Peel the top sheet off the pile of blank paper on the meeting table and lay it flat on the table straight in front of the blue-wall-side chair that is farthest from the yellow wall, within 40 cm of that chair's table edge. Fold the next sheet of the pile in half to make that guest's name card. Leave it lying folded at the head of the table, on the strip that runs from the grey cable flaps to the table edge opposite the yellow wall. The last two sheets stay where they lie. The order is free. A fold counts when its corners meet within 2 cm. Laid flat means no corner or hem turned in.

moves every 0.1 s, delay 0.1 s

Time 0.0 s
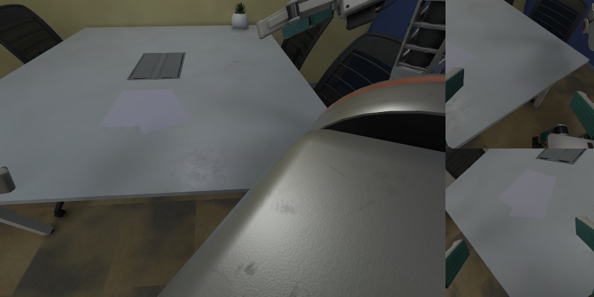C550 R527527354423551537554524580144e615569340 L431538285561542567574499433144e372573188

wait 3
R499499501499500501500
R498499503499499501500
R497498504498498502500e495502503
R497498505498498502500e494504504
R496497506497498503500e492505505
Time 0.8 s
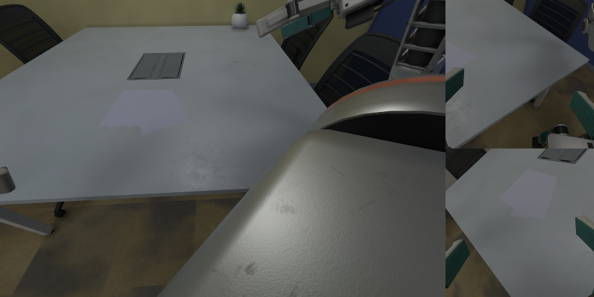C550 R527527355422551536553526581144e615569340 L431538285561542567574499433144e372573188

R495497507497498503500e493506505
R493496509496497504500e491506506
R492497510495497504500e489506507
R490496511495496505500e487506508
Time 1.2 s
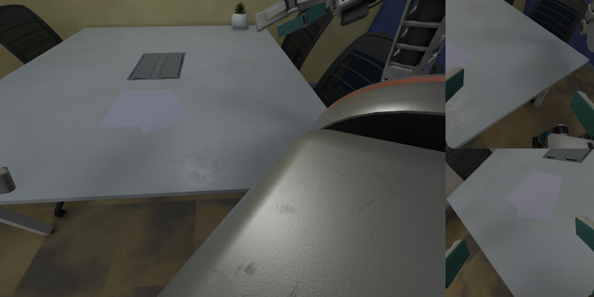C550 R525526357419549532550530581144e612571342 L431538285561542567574499433144e372573188

R489496511495496505500e486506509
R487495512495495505500e485506510
R485495514494495505500e483506511
R483495514494494505500e481505512
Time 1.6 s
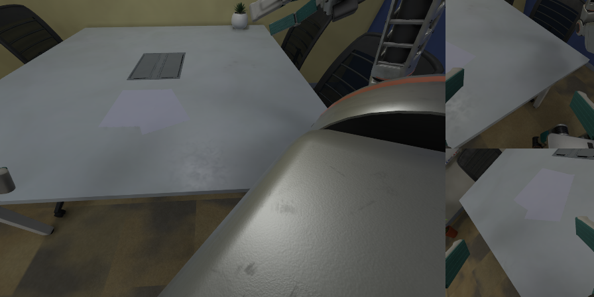C550 R521524361414546523543539581144e607573346 L431538285561542567574499433144e372573188

R481495515494494505500e479505513
R478495516493494505500e477505514
R475496516493494505500e475504514
R473497516493494505500e474504514
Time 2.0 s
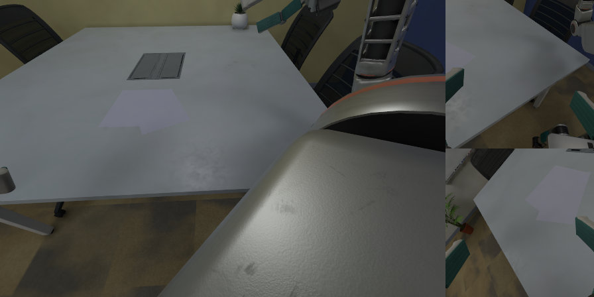C550 R514523367411543513535548581144e599574351 L431538285561542567574499433144e372573188

R469499516492494504500e472503515
R465502516491494503500e470503515
R460506515489495502500e467502515
R456510513488496500500e465503514
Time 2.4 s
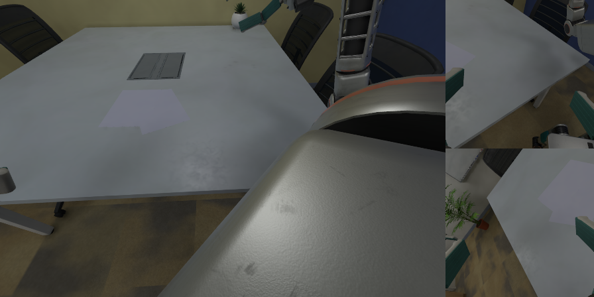C550 R505522372409540504528556578144e592575354 L431538285561542567574499433144e372573188

R450516511486497498500e462504514
R445520508485498496500e460503513
R440524504485499495500e457503512
R437526498485499493500e455502511
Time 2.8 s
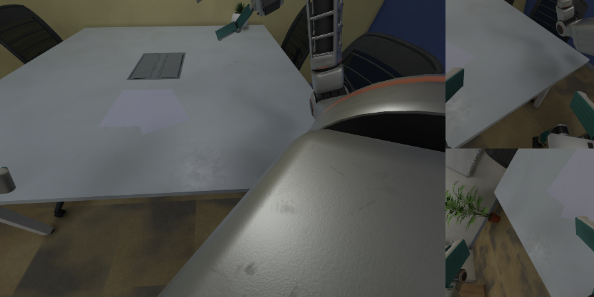C550 R487528376410543492526568568144e577575361 L431538285561542567574499433144e372573188

R434528493486499491500
R432529488488500490500
R432529484490500489500
R433528480492500488500
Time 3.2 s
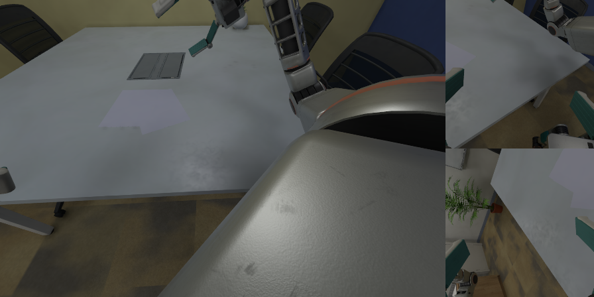C550 R464537374415550483533575557144e561574364 L431538285561542567574499433144e372573188

R434529477494501487500e453486506
R436529474496501486500e454482504
R439529473498502485500e455479503
R444529472501503485500e456477501
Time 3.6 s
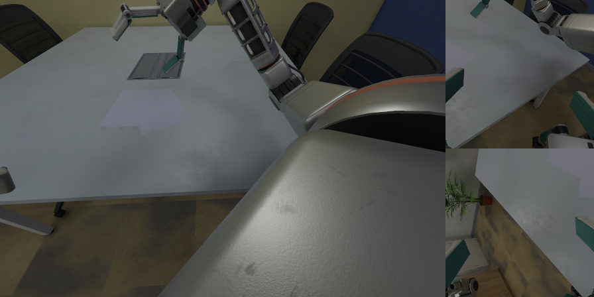C550 R442547367424562479546573551144e545568366 L431538285561542567574499433144e372573188

R448530473503504485500e457476500
R452529475505505485500e459474498
R456528478507505486500e460472497
R460526481510506487500e463471495
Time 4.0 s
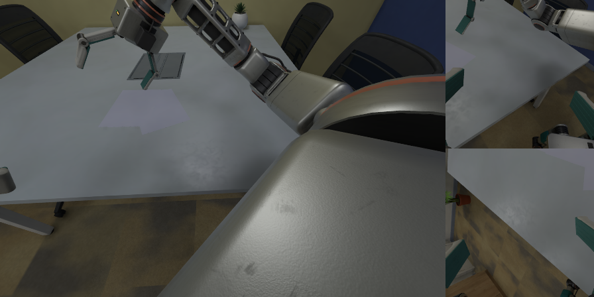C550 R426556359435574483558563551144e534561366 L431538285561542567574499433144e372573188

R465525485512507488500e465470494
R469523490513507489500e468469493
R474521494514508490500e470469492
R477518499515508491500e472469490
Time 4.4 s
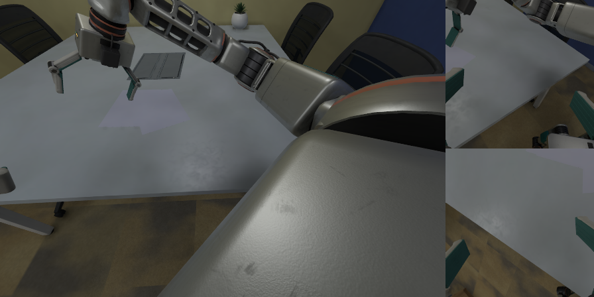C550 R413565354447584497571547553144e521551364 L431538285561542567574499433144e372573188

R481515504516508492500e474469489
R484511508516508493500e477469489
R487508512516509494500e479470489
R488505515516509495500e481471489
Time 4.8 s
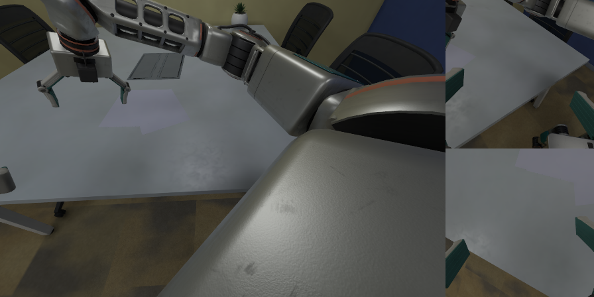C550 R406571354457588517580529553144e512541361 L431538285561542567574499433144e372573189

R490501517516508496500e483473489
R492498518516508497500e484474488
R494495519516507498500e487476489
R495494519515507498500e489478489
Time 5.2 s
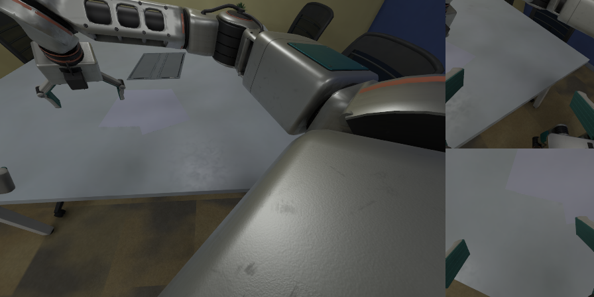C550 R403571360464586537586515549144e506531357 L431538285561542567574499433144e372573188

R497492519514506499500e491480490
R497491518512505499500e491481490
R498490517511505500500e494483492
R499491515510504500500e495486493
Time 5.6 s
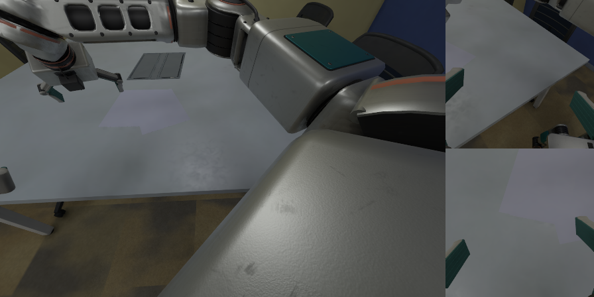C550 R401569367470578555590505543144e502523353 L431538285561542567574499433144e372573189

R499493512509504500500e496489494
R499492510507503500500e496490494
R500494508505502500500
R500496505503501500500
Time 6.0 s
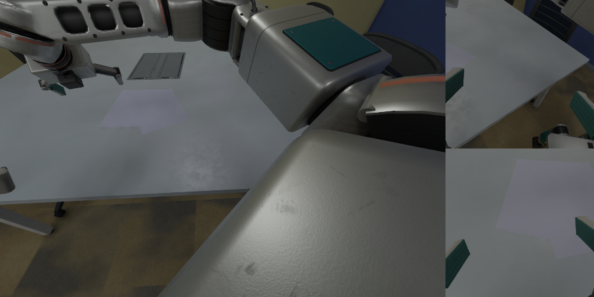C550 R401566371472573563592501540144e501520351 L431538285561542567574499433144e372573188

R500498503
hold
hold
hold
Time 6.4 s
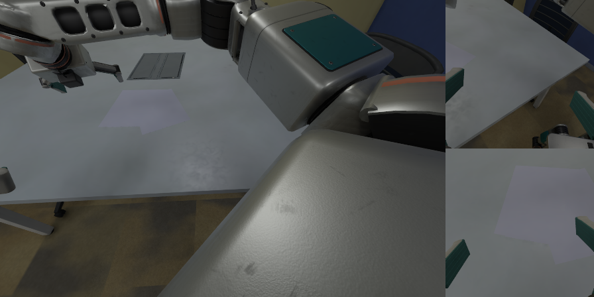C550 R401565372473571565592500539144e501519351 L431538285561542567574499433144e372573188

hold
R499507500e498503501 L499505501e497501497
R499519500499500499500e496511505 L498515502499500499500e491505493
R499533501e494521511 L497526503e486512492
R499541502499500498500e493528515 L497534503498500498500e483520493
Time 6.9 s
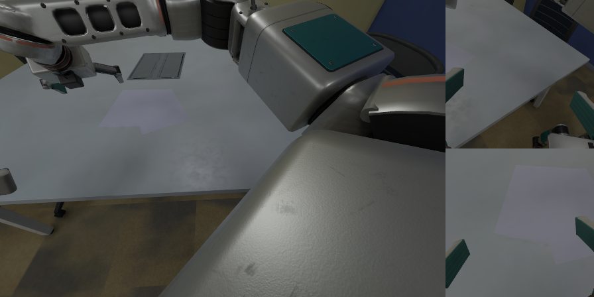C550 R402567371473571564592500539144e500521351 L432539284562542567574498433144e371573186

R499541502e493530517 L498536502e483524495
R500532500e493527516 L500531500e483524498
R501525500e494523516 L500526499e484523502
R500521500e495521515 L501523499e484522504
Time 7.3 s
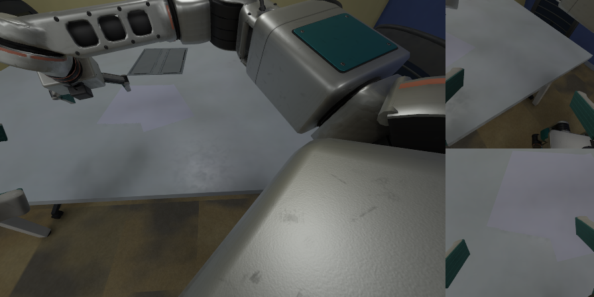C550 R408570366474572564592499539144e505519350 L438540279562542566574496433144e373570179

R500516500500501501500e495518514 L502519498501500501500e483519505
R501505499501501502500e497513513 L503511497502500501500e482514509
R502495499e499503507 L503502497502500502500e487504506
R501493499501500501500 L502498498e493499503
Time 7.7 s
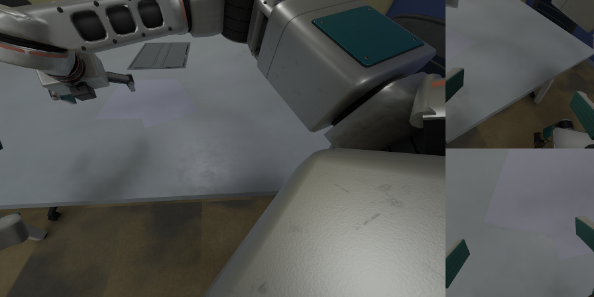C550 R415565359473572564592500539144e511514348 L445536272562542567574497433144e375565174

Le498497500
R501499499
hold
hold
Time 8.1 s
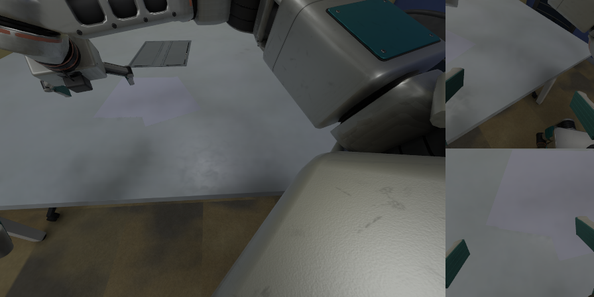C550 R417559357472571565592500539144e513511348 L447532270561542567574499433144e374562174

R499504503501501500488
R497509506501502500460e497500498
R493521514500504500460e493500495
R490528520500505500460e489500493
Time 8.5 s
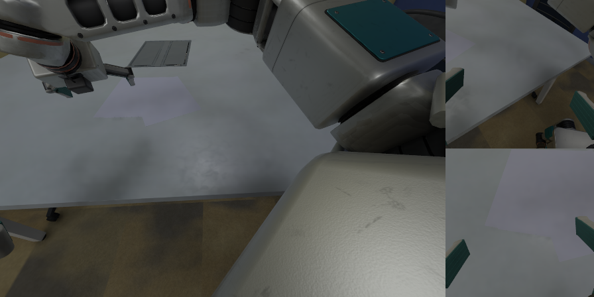C550 R417561358473570566592500538144e512511348 L447532270561542567574499433144e374562174

R488532526500507500500e486500490
R487536528500507500500e483506490
R487538527500506500460e483514492
R489537523500505500460e485519495
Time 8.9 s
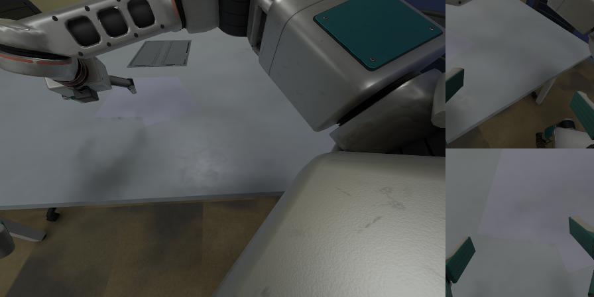C550 R413573367479571568595499530106e506513344 L447533270561542567574499433144e374562174

R493535516500504501460e488517496
R496533510500502501460e490514497
R498527505500501500463e495509498
R499517502
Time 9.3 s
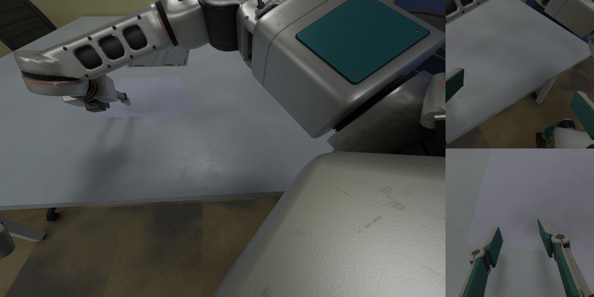C550 R410583372482571569597500526047e503517342 L447533270561542567574499433144e374562174

R500510500
hold
hold
hold
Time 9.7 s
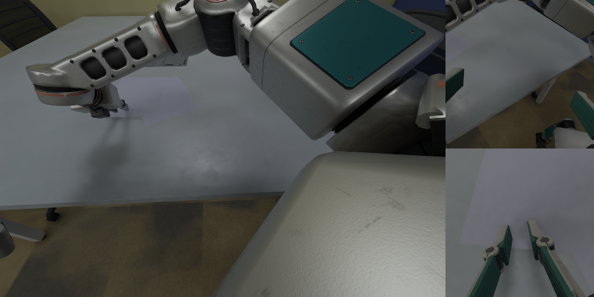C550 R410588373482571569597499526025e502519342 L447533270561542567574499433144e374562174

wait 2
R500501500
R500501500
R500502500
R500504500
R500505500
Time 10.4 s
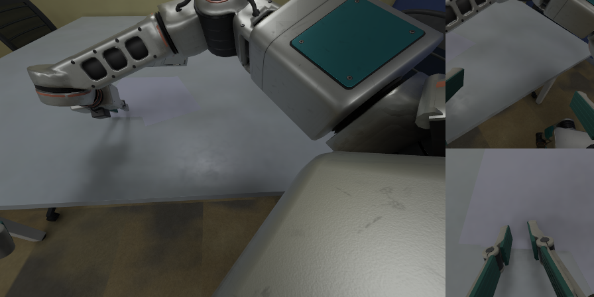C550 R410588373482571569597500526025e502519342 L447533270561542567574499433144e374562174

R500506500
R500507500
R500507500
R500507500
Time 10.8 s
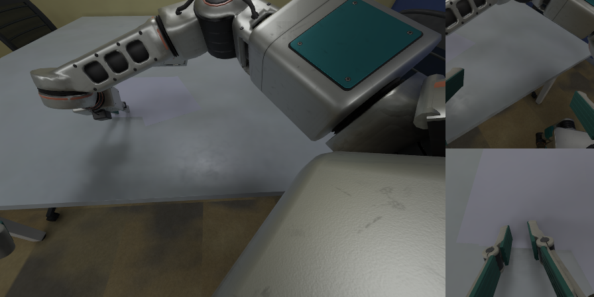C550 R410590373482570569597500526025e502520342 L447533270561542567574499433144e374562174

R500507500
R500500500
hold
hold
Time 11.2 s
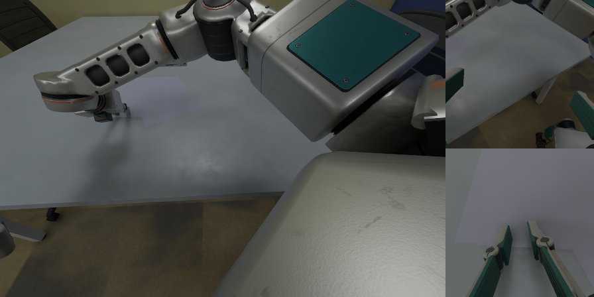C550 R410591373482570569597500525025e501521342 L447533270561542567574499433144e374562174

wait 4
R500502500
R500503500500500500490
R500503500500500500490
R500503501500500500490
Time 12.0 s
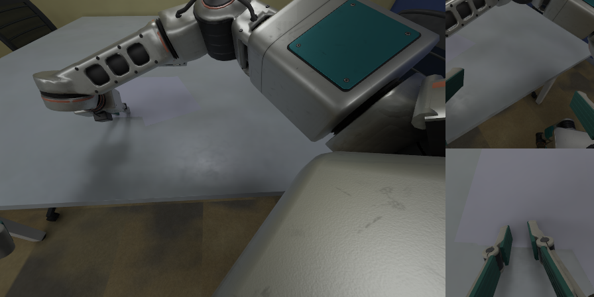C550 R410591373482570569597500526025e501521342 L447533270561542567574499433144e374562174

R500503500500500500490
R500503500500500500492
R501502500500500500493
R500502501
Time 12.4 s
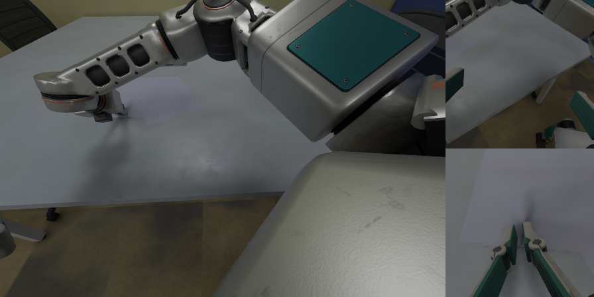C550 R410591373482570569597500526007e501521342 L447533270561542567574499433144e374562174

R501502500
R500501500
R500498500
R500493501
R500483503
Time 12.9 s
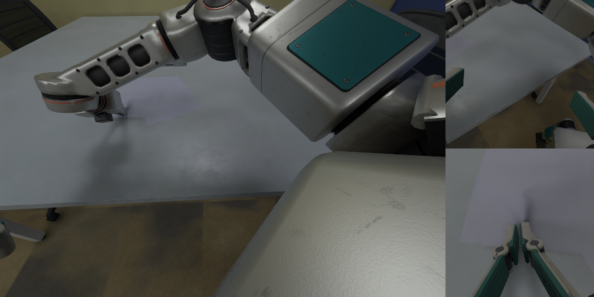C550 R410591373482570569597500526005e501521343 L447533270561542567574499433144e374562174

R500473504500500500495
R500467505
R500467505
R500473505
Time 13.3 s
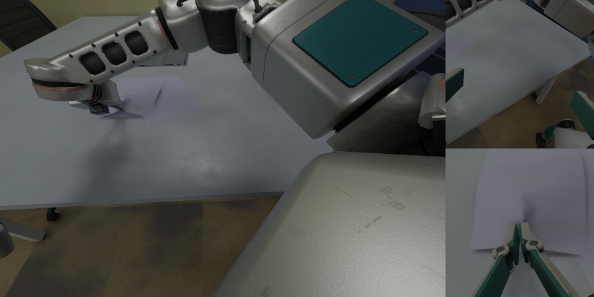C550 R410584374482570569597500526001e503517342 L447532270561542567574499433144e374562174

R500480503
hold
R500495501
hold
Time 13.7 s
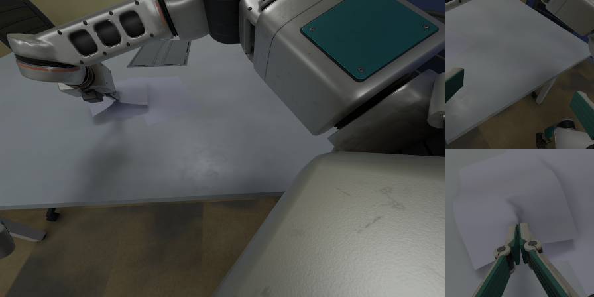C550 R410576375482570569597500526001e504513342 L447533270561542567574499433144e374562174

hold
hold
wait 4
R501495500
R501486500
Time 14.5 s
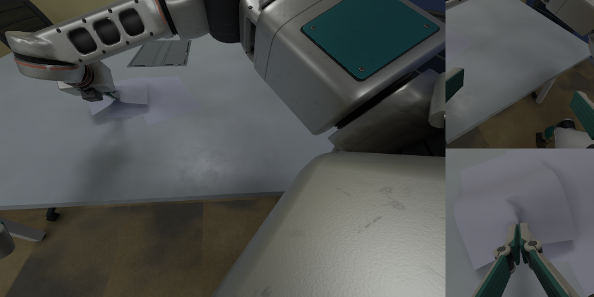C550 R410576375482570569597500526001e504513342 L447533270561542567574499433144e374562174

R502471500
R503458500
R504448501
R505443501
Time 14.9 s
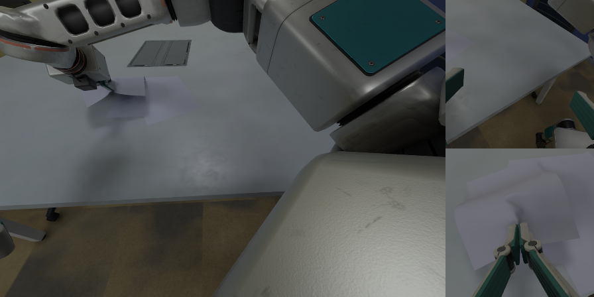C550 R411566375482570569597500526001e505509341 L447533270561542567574499433144e374562174

R506440501
R509441501
R518449503500501499500
R528461507500502499500
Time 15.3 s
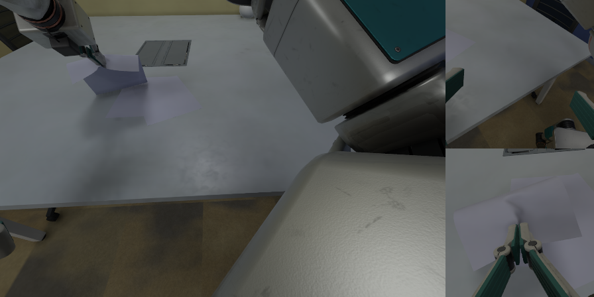C550 R413546376481570569597500526001e509499339 L447533270561542567574499433144e374562174

R542476512500503500500
R553489516500503500500
R561497518499503500500
R565501519499503500500
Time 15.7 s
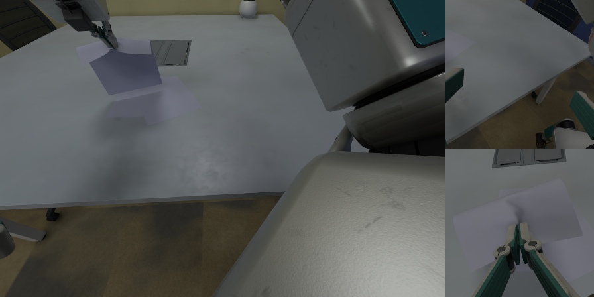C550 R430538380483570569597500523001e525491344 L447533270561542567574499433144e374562174

R567502518499504499500
R568503519499504499500
R568503519499504499500e560510519
R568504519499504500500e562514517
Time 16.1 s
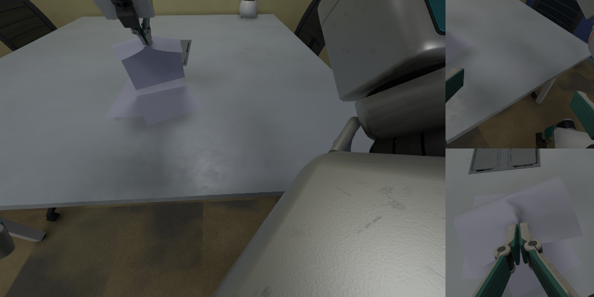C550 R450538386486571569598500520001e540491350 L447533270561542567574499433144e374562174

R568504519499504500500e561521516
R568503519500504499500e560526514
R567503519500504499500e558530511
R566503519499504499500e558533508
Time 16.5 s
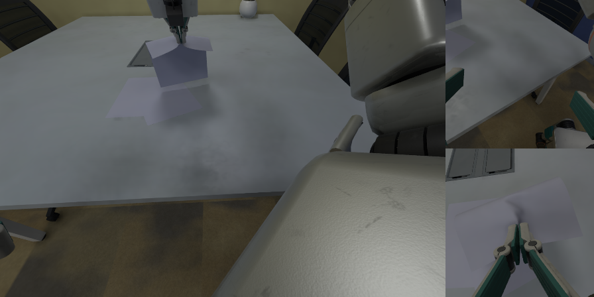C550 R476539393488571569599501516001e567500356 L447533270561542567574499433144e374562174

R566504519499504499500e557534504
R566502520499504499500e555534500
R568502519500505499500e552538498
R568503519e551541495
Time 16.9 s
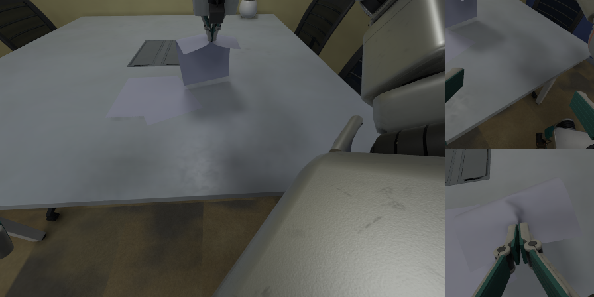C550 R498540399491572569599501512001e586512357 L448532270561542567574499433144e374562174

R567504519500504499500e549541492
R567503520500504499500e548537487
R567502519500505500500e546533483
R567502519e544531480
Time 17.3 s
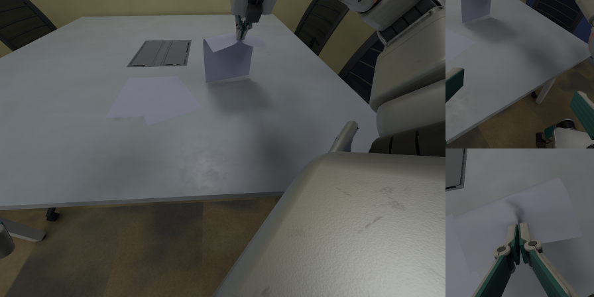C550 R518541404493572569600501509001e599523354 L447533270561542567574499433144e374562174

R567502519499504499500e542528477
R568502520499504499500e539526475
R568503520499504499500e537522473
R568504519500504499500e536519471 Le500500499
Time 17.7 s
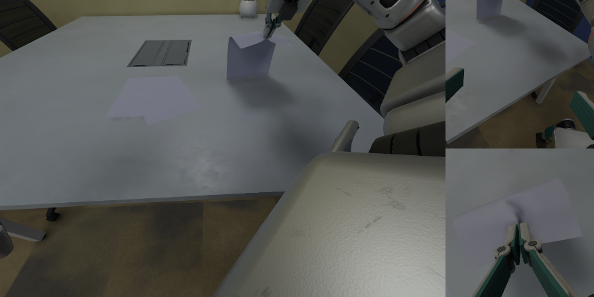C550 R541542411496573569600501505001e614533347 L447533270561542567574499433144e374562174

R568503519500504499500
R570503519500504499500
R571499520500504500500
R568500517500504500500
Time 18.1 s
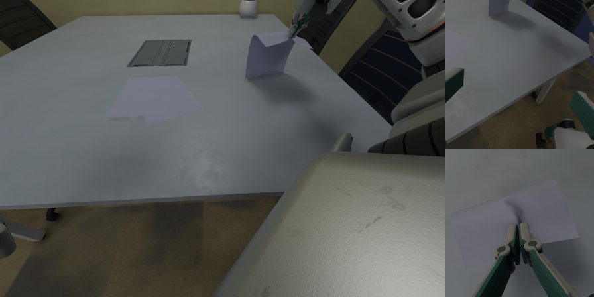C550 R564543417499573568600500501001e625539337 L447533270561542567574498433144e375562173

R562505516500504500500
R556512513e521505472
R545522506500503500500e522504469
R532534497e521507468
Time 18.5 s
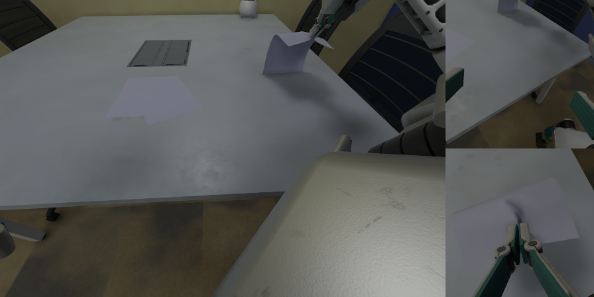C550 R584546422501573568600501498001e633542328 L447533270561542567574499433144e374562173

R518544490e519513468
R508550483e517518468
R504551477e515520468
R502549472
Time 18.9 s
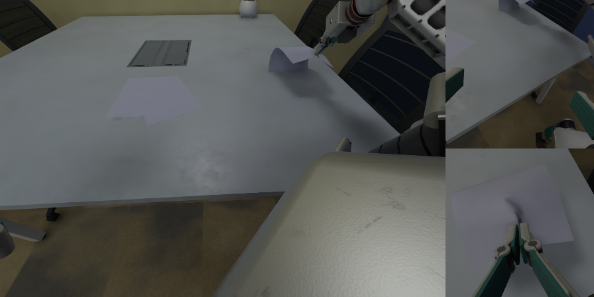C550 R591562417503573568600500496001e640547314 L447533270561542567574499433144e374562174

R503547468
R503545466
R503543465
R503540466e510508463
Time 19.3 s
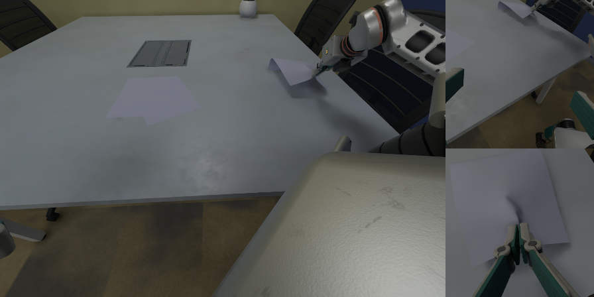C550 R592578407503573568600500496001e645553302 L447533270561542567574499433144e374562174

R503535469e509505465
R502529472
R502523477
R502517482500499500500 L500500501500500500496
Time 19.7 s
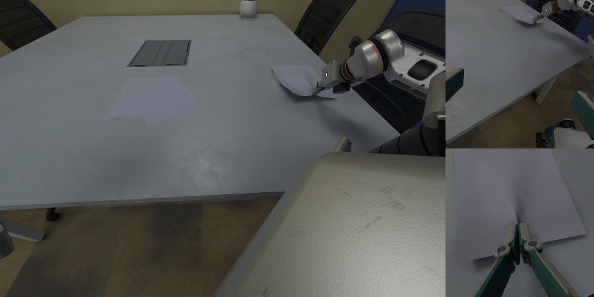C550 R593588397503573568600500496001e647554291 L448532270561542567574499433144e374562174

R502513487 L501502505500499500500
R501509491e502497490 L501505513499497500484
R500506495 L502510526498493501500
R500503498499500500524 L504514539497490501485
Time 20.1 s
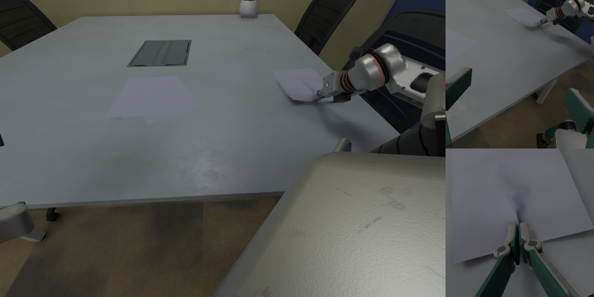C550 R593592393502573569600500496001e648555287 L448533273560543568576498435128e374562175

L505519550496488502500
R500503501499500500540 L505522557496486502483
R500503500499500500540 L506523561496484502500
R501504500499500500540 L507523562496484502483
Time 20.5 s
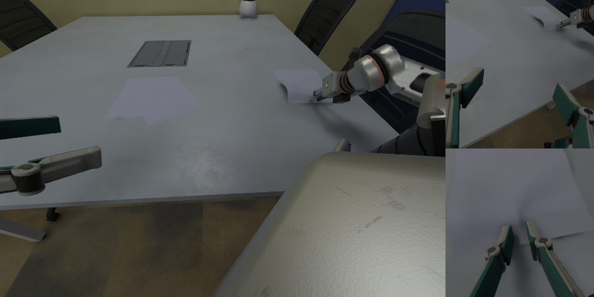C550 R593592393503573569600500496034e648554287 L449540290550547573584497445099e376560186

R500505501499500501532 L506523564496483503500
R500504502 L506523564496483503483
L506523564496483503500
R500503501500500500500 L506523563496483502483
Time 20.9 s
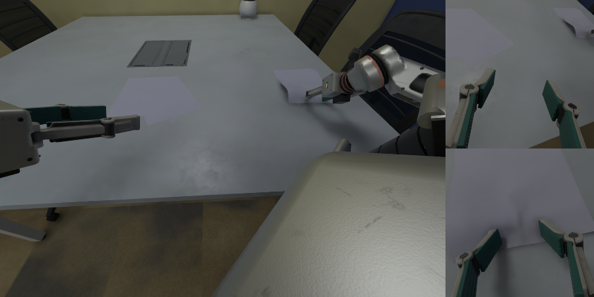C550 R593592394502573568600500496072e648554287 L452549314532553579593497464070e382556207

R500500500 L506523562496484502500
R500495499 L506523562496484502483
R500486499 L506523562496484503500
R500476500 L506523561496484503486e535480546
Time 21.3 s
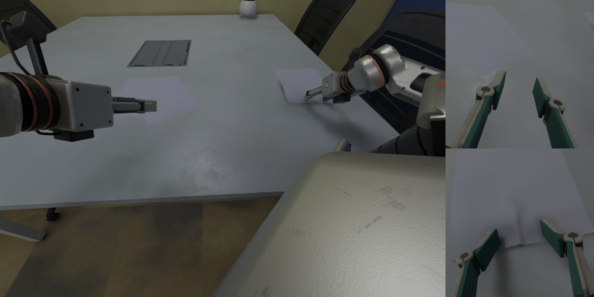C550 R593591393502573568600500496075e648553287 L454557334517558580598497481040e392552223

R497467500 L505521557497484503500e533470541
R494460501 L504519552497486502495e532466536
R490454503 L503515540498489502500e527471527
R487450504 L502510528499492501500e520480519
